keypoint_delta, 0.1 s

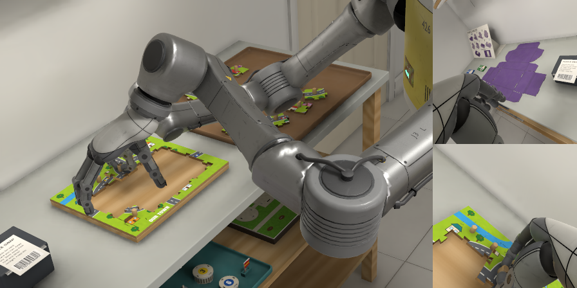R -314 903 1417, -1 100 1, -85 -1 53, 0, tips 18 39 123, 19 63 125, 7 47 74, -11 45 66. L -216 653 960, 1 100 0, 94 -1 35, 104, tips 9 10 133, 25 -112 135, 6 -113 135, -11 -113 131. Base. Camera 1764, -5 52 85, 100 10 0

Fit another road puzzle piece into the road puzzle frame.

R470502457498500500499499500t501504499i501495498m500500501r500500500 L500500500 B500500500
